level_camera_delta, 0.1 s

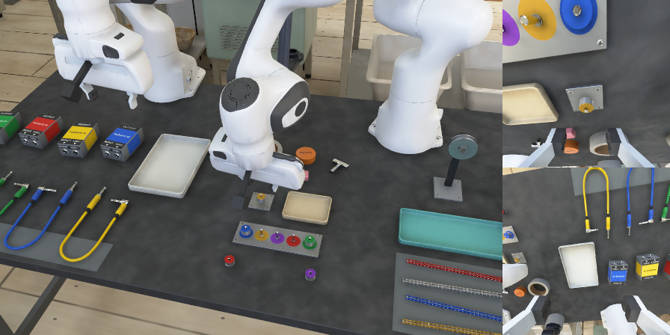R -305 501 811, 0 100 0, -92 0 39, 80. L -14 709 770, 10 97 24, -92 0 39, 44. Camera 768, -3 65 76, 100 5 0

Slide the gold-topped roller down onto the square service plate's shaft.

R500500500 L500468500500500500500
